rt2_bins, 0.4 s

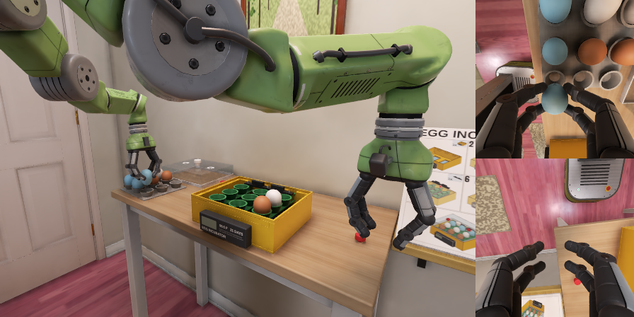R 396 -337 126, 0 0 -100, 0 100 0, 31, tips 18 -24 147, 18 23 147, -18 24 147, -18 -24 147. L 350 391 81, 1 -15 -99, 100 4 1, 23, tips 19 20 146, 18 -19 146, -18 -19 146, -18 19 146. Base. Camera -21 -409 320, 71 67 -21, 69 -73 0

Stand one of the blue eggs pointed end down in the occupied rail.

0 128 128 128 128 128 128 192 128 128 128 128 128 128 128 128 128 128 128 128 149 71 158 129 128 81 239 127 126 127 128 131 127 128 131 127 128 125 127 128 128 128
